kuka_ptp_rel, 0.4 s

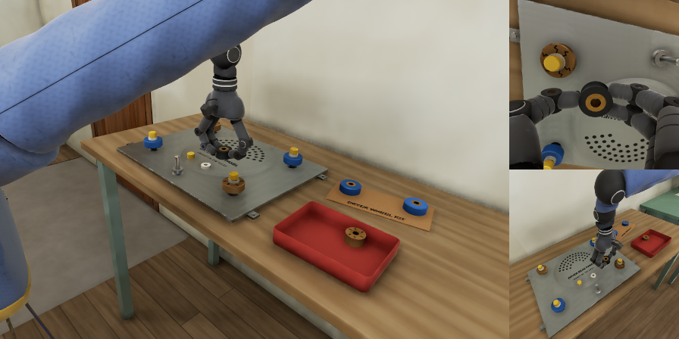R joints 125 28 -113 117 -72 24 73, 658 -78 77, 1 0 -100, -24 97 -1, 34, tips 0 -29 158, 15 27 160, -15 28 160. Torso joints 514. Base. Camera 140 -768 466, 60 66 -45, 76 -65 6

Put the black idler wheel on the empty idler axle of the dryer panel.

PTP_REL {A1 -1.25, A2 -5.62, A3 5.37, A4 3.95, A5 0.80, A6 -0.28, A7 21.38}
GRIP(18.9)
SET_torso({t1 -1.1})
